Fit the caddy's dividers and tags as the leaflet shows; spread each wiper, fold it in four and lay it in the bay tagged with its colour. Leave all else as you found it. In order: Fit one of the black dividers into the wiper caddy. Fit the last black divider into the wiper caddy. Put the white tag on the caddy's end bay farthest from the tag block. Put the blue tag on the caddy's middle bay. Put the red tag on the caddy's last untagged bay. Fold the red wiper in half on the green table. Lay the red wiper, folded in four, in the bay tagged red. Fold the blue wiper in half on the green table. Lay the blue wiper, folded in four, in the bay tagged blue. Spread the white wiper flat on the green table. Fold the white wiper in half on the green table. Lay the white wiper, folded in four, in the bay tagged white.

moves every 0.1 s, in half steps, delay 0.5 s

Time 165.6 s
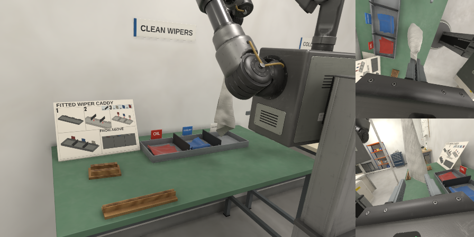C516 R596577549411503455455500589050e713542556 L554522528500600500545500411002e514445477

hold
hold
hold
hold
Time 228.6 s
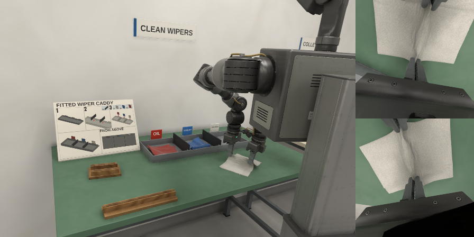C516 R600639536488599510567500574004e660545551 L579638556500600500433500426003e534532536

R504436512499492496500 L499438508498494497500
R506416518496488495500e499426516 L499416508496488495500
R510402530497482492500e506408518 L496400515498480494500
R512404543500474490500e503386515 L495402521501474492500
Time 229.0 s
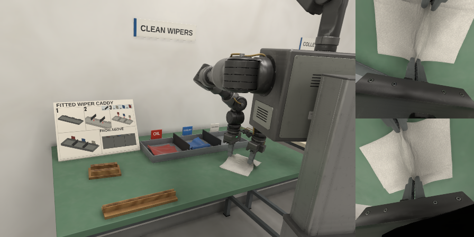C516 R600638536488599510567500574004e660545551 L579638556500600500433500426003e534532536

R514412564505462489500e505392511 L496412532505464489500
R517426581509452489500e510410503 L494426539507454490500
R517446591513448491500e518438501 L496446542513446491500
R516462597515446494500e520454500 L498462546515444494500
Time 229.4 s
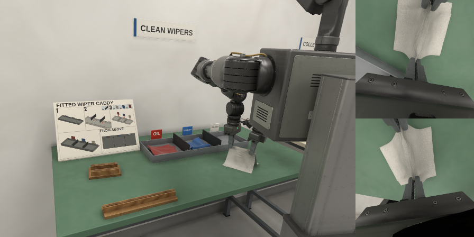C516 R601624539490599509562499578004e660536553 L578624557503600499438501422003e530524537

R513474599516446495500e528474502 L501474546518446497500
R509480605520444498500e527490503 L502480548519446499500
R503486609523446501500e527494503 L502484553523446501500
R496490617524446502500e521494502 L497488564524446502500
